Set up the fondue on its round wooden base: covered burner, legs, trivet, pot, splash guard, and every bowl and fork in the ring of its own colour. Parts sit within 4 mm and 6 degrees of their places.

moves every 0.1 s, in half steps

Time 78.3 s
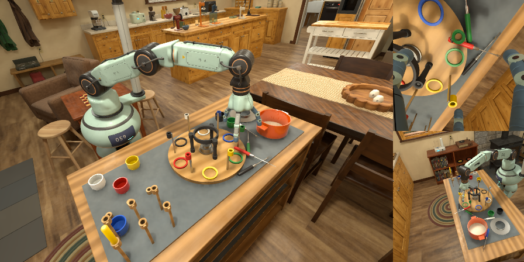C538 R534609396505600498562495422142t500419646i570541647m430541647e452548431

B500520500
B500523500
B500526500
B500530500
B500532500
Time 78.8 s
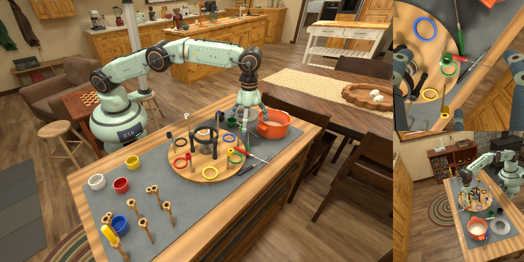C538 R544609404505600498562495422142t500419646i570541647m430541647e462548440

B500534500
B500536500
B500537499
B501538499
B501538500
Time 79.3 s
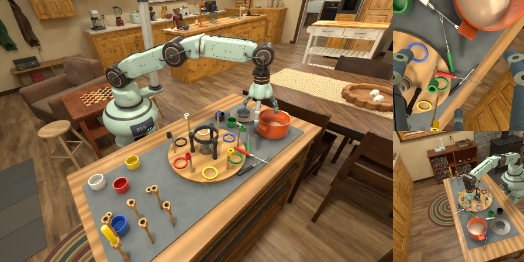C538 R559609417505600498562495421142t500419646i570541647m430541647e477548452

B500538500
B500537500
R499500502 B500536500
B500535500
B500533500
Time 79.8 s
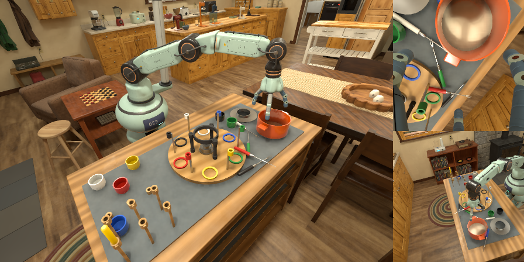C538 R575609430505600498562495421142t500419646i570541647m430541647e492548465

B500531500
B500528500
B500525500
B500521500
B500518499
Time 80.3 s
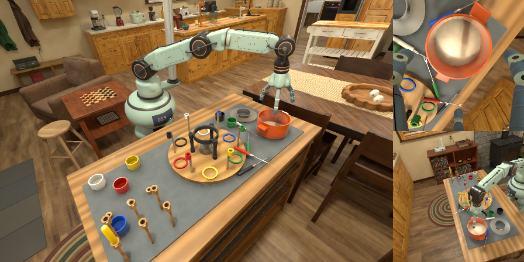C538 R586609439505600498562495421142t500419646i570541647m430541647e503548475

B500514499
B500510500
B500506501
hold
hold
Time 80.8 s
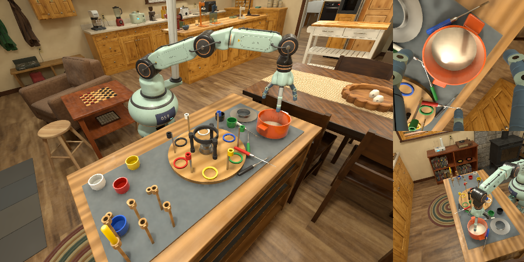C538 R590609442505600498562495421142t500419646i570541647m430541647e507548478

hold
hold
hold
Rt500499500i501500500
Rt500494497i506503497m495503497
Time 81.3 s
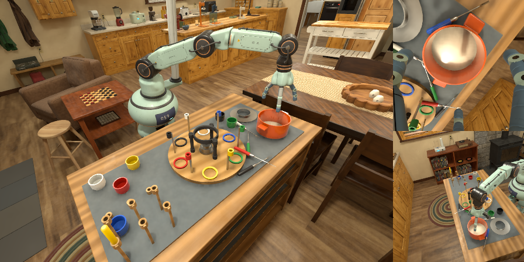C538 R589609442505600498562495421142t500418646i570541647m430541647e507548478

Rt500484491i515508491m486508491
Rt500477484i521512485m479512485
Rt500478484i521511485m479512485
Ri514508489m486508489
hold
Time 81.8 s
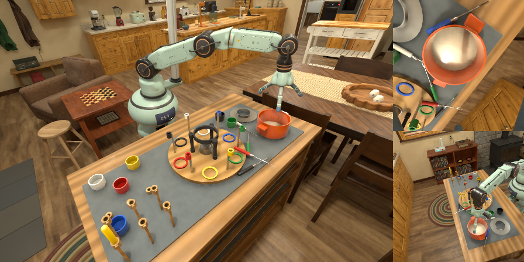C538 R589609442505600498562495421142t500391628i595555630m406555630e507548478

hold
hold
R498522499t500509507i492495505m508495505
R497542501t500512510i488493508m511493508
R497552501m511494508
R497552501t500506505i497498501m504498503
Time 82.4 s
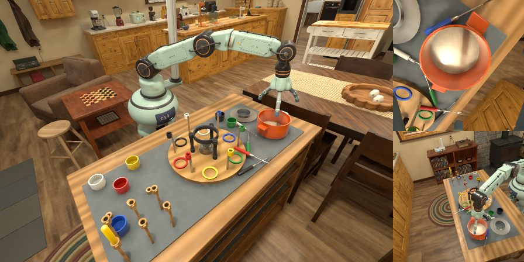C538 R589617442505600498562495421142t500401636i585549636m414549636e507548478

R497550501t500501501i499499501m502499501
R497544501t500504502i495497504m505497503
R498526499t500501501i498499502m501499501
Rt500501500
hold
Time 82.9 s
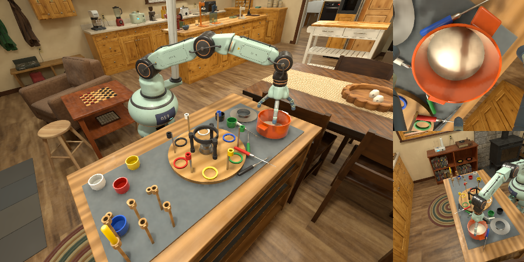C538 R588626442505600498562495421142t500404638i582547638m417548638e507549477

hold
R502518501
R502536501
R499544502
R500536500
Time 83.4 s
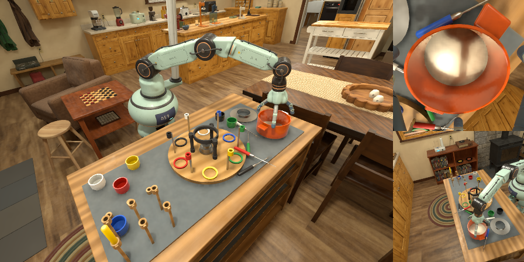C538 R589633442505600498562495421142t500404638i583548638m417548638e508551477

R500522500
hold
hold
hold
Rt500511507i490494507m511494508
hold
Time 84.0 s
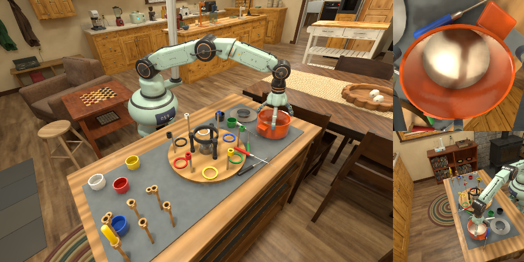C538 R589635442505600498562495421142t500409641i579545641m421546641e508553477

Rt500510507i490494507m511494508
Rt500508504i501501499m501500500
Rt500506502i486493505m516491506
Rt500519505i468482509m533480509
Rt500529506i453473508m548471508
Rm547473507
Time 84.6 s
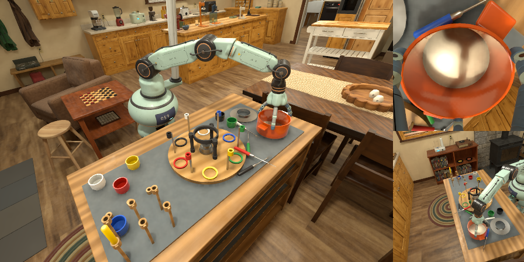C538 R589634442505600498562495421142t500415644i575542644m425542644e508552477

R497486501t500530506m546475507
R496458500m546476507
R480426495
R455404489
R432406485500502500500
